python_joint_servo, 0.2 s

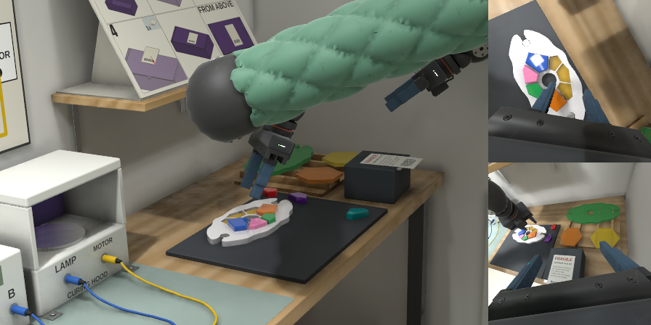R joints 105 -9 143 144 145 102 -156, 497 -382 188, 77 23 -59, 21 -97 -11, 110. L joints 69 13 -97 96 -134 94 124, 720 -110 66, 35 24 -90, 60 -80 2, 53. Torso joints 797. Camera 175 1313 578, 35 -89 -29, -93 -35 -4
right.servo_j([1.824, -0.157, 2.500, 2.517, 2.525, 1.776, -2.718])
right.gripper.move(0.110)
left.servo_j([1.207, 0.227, -1.693, 1.678, -2.338, 1.643, 2.169])
left.gripper.move(0.053)
torso.move(0.797)

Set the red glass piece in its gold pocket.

right.servo_j([1.823, -0.157, 2.501, 2.516, 2.526, 1.776, -2.718])
left.servo_j([1.191, 0.155, -1.674, 1.606, -2.334, 1.709, 2.302])
